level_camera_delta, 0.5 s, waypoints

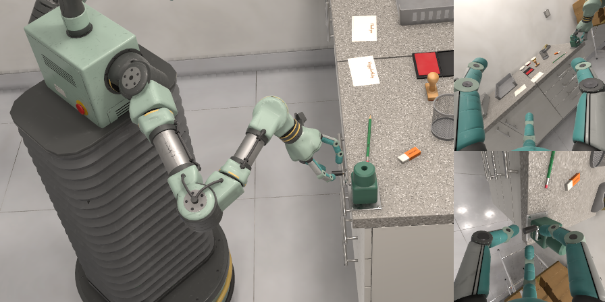R 74 1434 1266, 55 83 -5, 71 -50 -50, 39, tips 0 -28 147, 24 14 146, -24 14 146. L -284 1215 1841, 91 7 -42, -42 6 -91, 142, tips 0 82 147, 71 -41 147, -71 -41 147. Camera 2384, -9 72 68, 99 13 0

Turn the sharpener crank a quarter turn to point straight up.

R515523499500500500477t500510500i492495500m508495500 L500500500500500500500
